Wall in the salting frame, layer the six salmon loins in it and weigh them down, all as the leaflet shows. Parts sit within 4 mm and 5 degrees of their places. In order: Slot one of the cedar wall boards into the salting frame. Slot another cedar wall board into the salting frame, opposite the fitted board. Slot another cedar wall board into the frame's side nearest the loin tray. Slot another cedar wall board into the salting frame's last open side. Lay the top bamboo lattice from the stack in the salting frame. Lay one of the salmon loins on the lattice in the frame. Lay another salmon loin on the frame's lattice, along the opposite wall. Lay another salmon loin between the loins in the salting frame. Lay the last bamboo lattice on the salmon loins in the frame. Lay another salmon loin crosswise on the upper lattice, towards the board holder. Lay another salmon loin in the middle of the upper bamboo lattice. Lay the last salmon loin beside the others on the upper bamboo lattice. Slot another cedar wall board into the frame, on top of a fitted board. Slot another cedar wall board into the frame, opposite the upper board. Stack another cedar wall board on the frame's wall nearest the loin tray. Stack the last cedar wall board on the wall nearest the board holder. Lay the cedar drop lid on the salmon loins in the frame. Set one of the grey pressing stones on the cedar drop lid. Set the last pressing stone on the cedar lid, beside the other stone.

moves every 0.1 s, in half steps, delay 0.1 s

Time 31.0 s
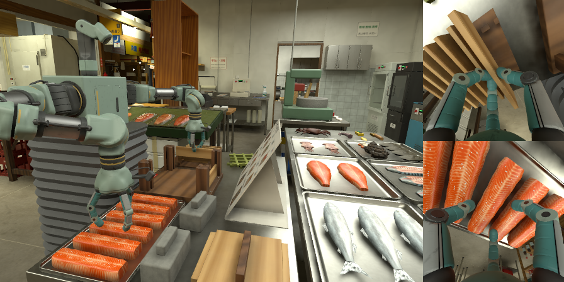C514 R442587402500600500477500403070t500456647i537521647m463521647e384511366 L484579556500600501478501402004t500514646i506494643m494494643e466516623

L488412484499456501500
L485420475496452502500
L479432464497450500500i486519486m513519487
L473442456497450500500
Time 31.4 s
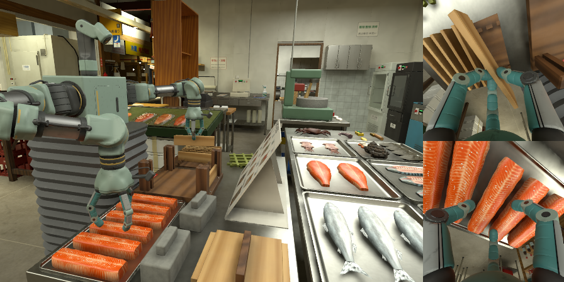C514 R442587402500600500477500403070t500456647i537521647m463521647e384511366 L482564554500600500500500400004t500514646i506494643m495494643e467510622

L464456445499450501500
L457466434497450503500i487519487m512519488
L453476424497450503500
L450480419496450502500i488519487m511519488
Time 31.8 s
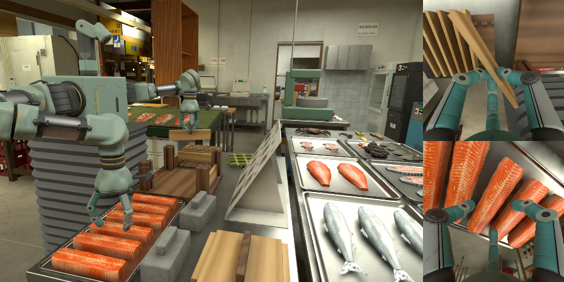C514 R442587402500600500477500403070t500456647i537521647m463521647e384511366 L477556545500600498528499404004t500514646i506494643m494494643e472507615

L447484416496450502500t500475484i489519488m510518489
L445484415496448502500
L447486413497448503500i491518489m508518490
L447486413496448504500
